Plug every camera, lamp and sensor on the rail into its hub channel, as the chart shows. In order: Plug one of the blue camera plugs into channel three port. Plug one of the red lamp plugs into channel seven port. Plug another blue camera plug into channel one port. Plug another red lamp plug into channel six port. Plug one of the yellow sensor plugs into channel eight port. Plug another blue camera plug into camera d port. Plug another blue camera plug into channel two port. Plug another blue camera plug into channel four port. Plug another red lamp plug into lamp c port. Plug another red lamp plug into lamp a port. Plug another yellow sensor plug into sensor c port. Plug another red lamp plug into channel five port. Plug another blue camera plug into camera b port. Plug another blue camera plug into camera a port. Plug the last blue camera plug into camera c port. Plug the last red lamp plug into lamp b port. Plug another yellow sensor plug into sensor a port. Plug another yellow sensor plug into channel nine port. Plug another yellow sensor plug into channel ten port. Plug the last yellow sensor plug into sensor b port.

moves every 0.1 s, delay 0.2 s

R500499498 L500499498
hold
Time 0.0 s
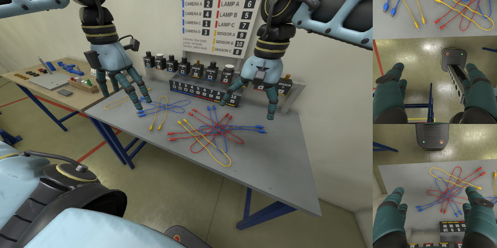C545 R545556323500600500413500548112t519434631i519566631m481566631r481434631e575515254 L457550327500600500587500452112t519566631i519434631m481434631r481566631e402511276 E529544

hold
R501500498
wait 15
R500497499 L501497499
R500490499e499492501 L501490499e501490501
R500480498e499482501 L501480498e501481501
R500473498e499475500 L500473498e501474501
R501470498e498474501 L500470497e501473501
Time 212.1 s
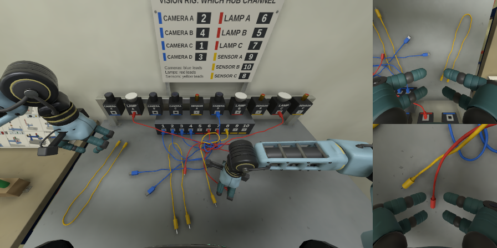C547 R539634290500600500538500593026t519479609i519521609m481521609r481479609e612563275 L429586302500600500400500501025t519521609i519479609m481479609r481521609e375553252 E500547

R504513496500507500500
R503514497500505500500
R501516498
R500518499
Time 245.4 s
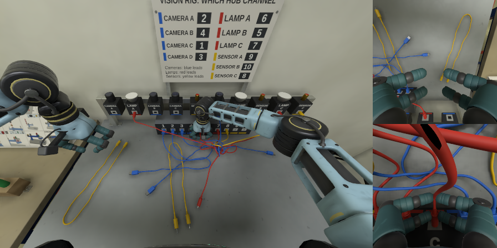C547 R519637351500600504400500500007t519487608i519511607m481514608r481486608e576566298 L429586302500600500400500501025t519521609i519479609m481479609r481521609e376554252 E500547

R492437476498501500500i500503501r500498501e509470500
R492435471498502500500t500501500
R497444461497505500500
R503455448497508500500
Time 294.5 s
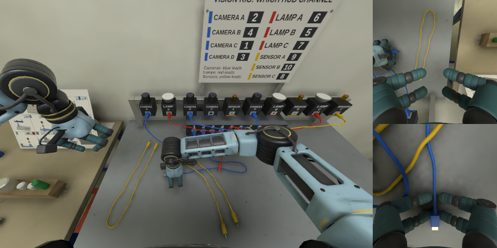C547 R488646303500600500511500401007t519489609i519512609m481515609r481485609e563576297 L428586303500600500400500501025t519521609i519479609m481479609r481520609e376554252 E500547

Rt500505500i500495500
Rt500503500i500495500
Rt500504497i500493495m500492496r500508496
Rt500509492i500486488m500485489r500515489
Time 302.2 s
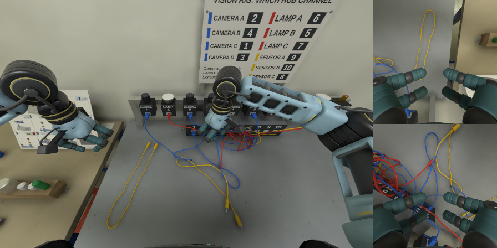C547 R527598320500600501430501429026t519479609i519521609m481521609r481479609e596557290 L428586303501600500400501501025t519521609i519479609m481479609r481520609e375554252 E500547

R498513482499455500500
R498512484499457500500
R498511486500461500500
R498508489500470500500
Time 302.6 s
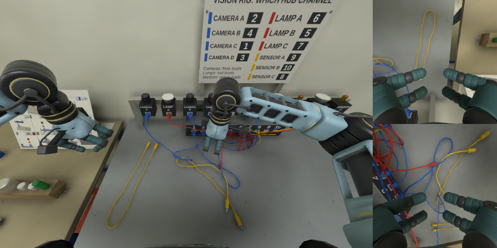C547 R526602314500600500478500402026t519479609i519521609m481521609r481479609e597559289 L428586303500600500400500501025t519521609i519479609m481479609r481520609e375554252 E500547

R499505491500480500500
R500502495500490500500
R501501497500496500500
hold
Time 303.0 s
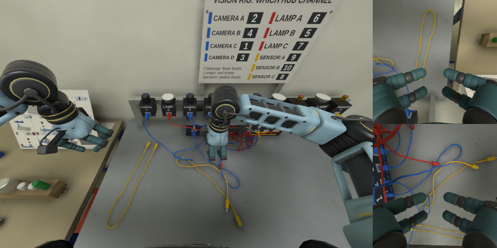C547 R525605311500600500508500400026t519479609i519521609m481521609r481479609e597560289 L428586303500600500400500501025t519521609i519479609m481479609r481520609e375554252 E500547

hold
hold
B500496500
B499486500
B498472500
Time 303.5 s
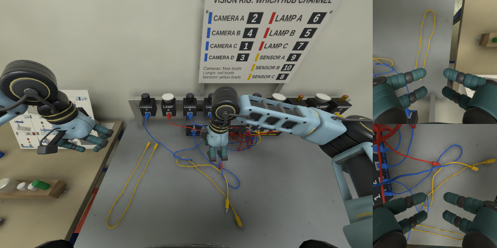C547 R525605311500600500508500400026t519479609i519521609m481521609r481479609e598560289 L428586303501600500400501501025t519521609i519479609m481479609r481520609e376554252 E500547

B497458500
B497449500
B497444500
B497445499
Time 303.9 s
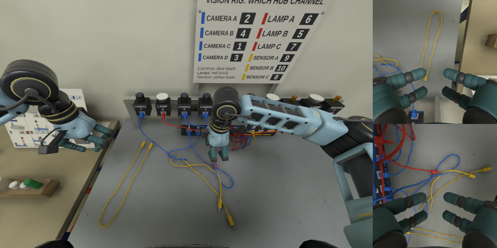C547 R527605311501600500508500400026t519479609i519521609m481521609r481479609e603560288 L429586303501600500400501501025t519521609i519479609m481480609r481520609e381554252 E500547

B497450500
B497460500
B498472500
B499487500
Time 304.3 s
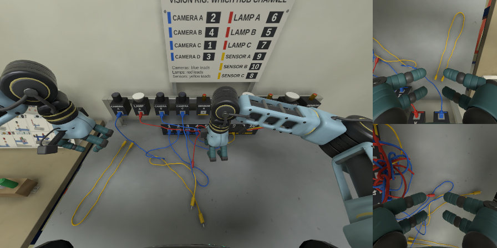C547 R525605311500600500508500400026t519479609i519521609m481521609r481479609e598560289 L428586303500600500400500501025t519521609i519479609m481480609r481520609e376554251 E500547

hold
hold
R497502501500493498500 B500500500
R501505502501485496500
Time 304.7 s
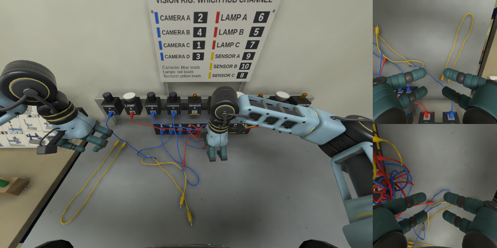C547 R525605311500600500508500400026t519479609i519521609m481521609r481479609e596560289 L428586303500600500400500500025t519521609i519479609m481480609r481520609e375554252 E500547

R502509504502475492500
R500512506504467490500
R496513508505462488500
R495514508507460489500
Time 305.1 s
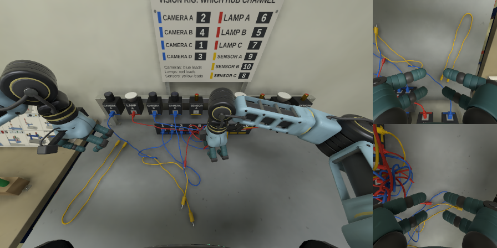C547 R525607312506600502529500404026t519479609i519521609m481521609r481479609e593560291 L428586303500600500400500501025t519521609i519479609m481480609r481520609e375554252 E500547

R497514507508460490500
R499514507509460491500
R498517507510460492500
R496522507510461494500
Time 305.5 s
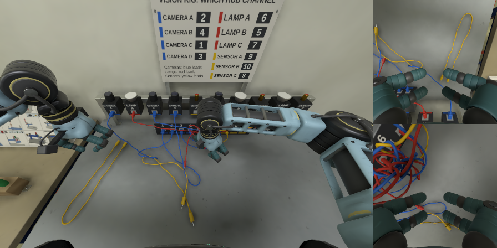C547 R524613316516597516571500429026t519479609i519521609m481521609r481479609e591560293 L428586303501600500400501501025t519521609i519479609m481480609r481520609e376554252 E500547

R489535508508463497500
R482546508504466499500
R470543506502476500500
R461531503501486501500
